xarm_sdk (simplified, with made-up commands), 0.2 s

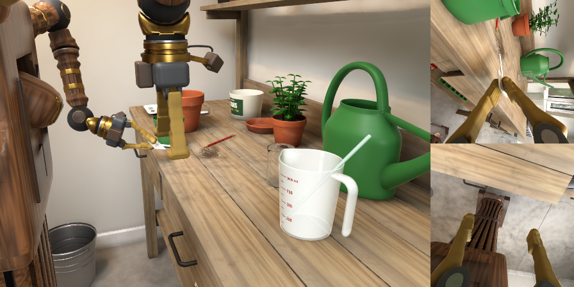R 337 -87 217, 0 0 -100, 0 -100 0, 100. L 375 385 59, 89 -26 -37, 35 -9 93, 1. Camera 232 -610 388, 31 90 -32, 94 -33 -1
right.set_servo_cartesian([337.3, -86.5, 216.8, 179.9, 0.2, 0.0])
right.set_gripper_position(850)
left.set_servo_cartesian([375.3, 384.5, 58.7, 111.5, 0.7, 73.8])
left.set_gripper_position(6)

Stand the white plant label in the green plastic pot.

right.set_servo_cartesian([337.2, -87.1, 216.7, 180.0, 0.1, 0.0])
left.set_servo_cartesian([381.7, 398.8, 125.6, 117.2, 0.3, 69.9])
left.set_gripper_position(0)
